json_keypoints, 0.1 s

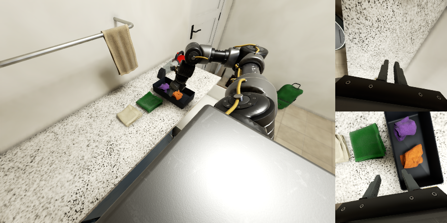R 446 -501 399, 33 1 -94, 0 -100 0, 58. L 457 295 517, 47 -17 -87, 88 11 46, 16. Base. Head -48 52. Camera 100 -56 909, 41 -46 -79, -74 -67 0
{"right": {"points": [407.1, -501.4, 512.6, 446.3, -461.9, 399.4, 446.7, -539.5, 399.1]}, "left": {"points": [400.9, 315.5, 621.0, 473.1, 296.7, 525.3, 441.5, 292.8, 508.9]}, "base": [0.0, 0.0, 0.000], "head": [-0.836, 0.909]}

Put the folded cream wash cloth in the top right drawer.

{"right": {"points": [440.0, -457.0, 507.7, 478.4, -418.2, 394.0, 478.8, -495.8, 394.2]}, "left": {"points": [401.0, 315.6, 620.9, 473.1, 296.8, 525.2, 441.5, 292.9, 508.8]}, "base": [0.2, 0.0, 0.000], "head": [-0.833, 0.909]}
